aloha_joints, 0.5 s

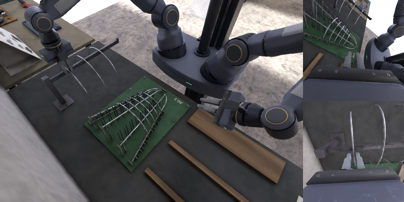R joints 13 39 5 67 -24 72 87, 565 -350 179, 0 1 -100, -100 0 0, 15. L joints 73 29 57 110 13 69 -84, 358 209 211, -7 -85 -51, -87 -20 45, 13. Torso joints 575. Base. Camera 720 299 684, -43 -40 -81, -66 75 -1
[1.267, 0.508, 1.000, 1.920, 0.218, 1.212, -1.462, 0.12, 0.234, 0.673, 0.085, 1.172, -0.412, 1.259, 1.523, 0.14, 0.575, 0.000, 0.000, 0.000]

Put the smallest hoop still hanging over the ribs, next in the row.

[1.267, 0.508, 1.000, 1.920, 0.219, 1.212, -1.462, 0.12, 0.237, 0.680, 0.081, 1.187, -0.414, 1.238, 1.526, 0.00, 0.575, 0.000, 0.000, 0.000]
